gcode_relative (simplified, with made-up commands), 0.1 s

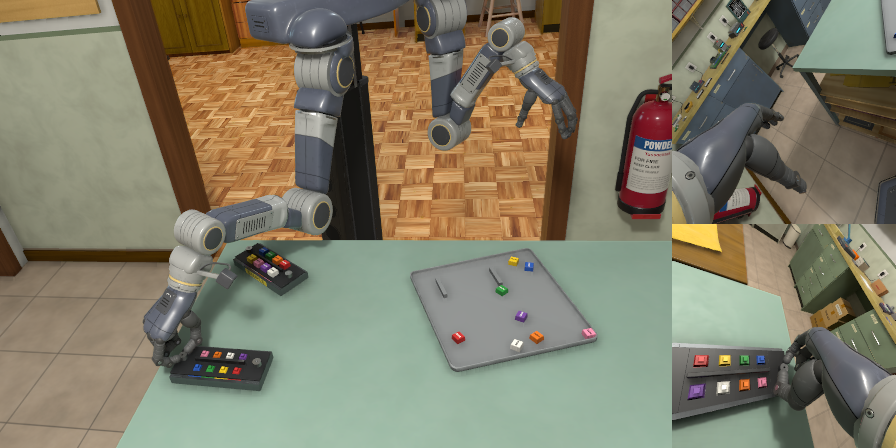R 165 -736 27, 1 0 -100, 0 -100 0, 3, tips 17 34 106, 18 59 108, 6 44 64, -10 41 57, -21 41 52. L 371 200 138, 0 0 -100, -100 0 0, 96, tips 15 12 123, 21 -106 124, 4 -106 125, -13 -107 122, -28 -104 102. Base. Camera 940 -1014 775, -62 56 -55, 72 68 -12

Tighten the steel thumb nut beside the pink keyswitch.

T1 G91 G1 X-0.3 Y0.4 Z0.1 A0.3 B0.2 C-10.9 S0.0
